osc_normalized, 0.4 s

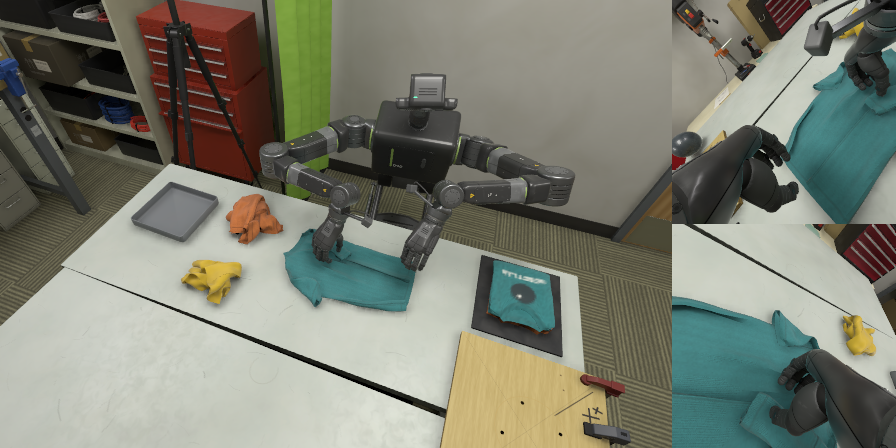R 537 -180 40, -19 11 -98, 85 -49 -22, 31, tips 15 24 124, 21 70 125, 4 70 125, -13 70 122, -27 72 109. L 553 63 121, 0 0 -100, -91 42 0, 30, tips 15 -24 124, 21 -69 125, 4 -69 125, -13 -70 122, -28 -72 109. Base. Camera 1304 6 1026, -66 -16 -73, -25 97 2

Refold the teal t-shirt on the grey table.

[0.057, -0.063, 0.014, -0.030, -0.051, 0.004, 0.36, 0.000, 0.000, 0.000, 0.000, 0.000, 0.000, 0.000, 0.000, 0.000, 0.000, 0.000, 0.000, 0.000, 0.000, 0.000, 0.000, 0.000, 0.000, 0.000, 0.000, 0.000, 0.37, 0.000, 0.000, 0.000, 0.000, 0.000, 0.000, 0.000, 0.000, 0.000, 0.000, 0.000, 0.000, 0.000, 0.000, 0.000, 0.000, 0.000, 0.000]
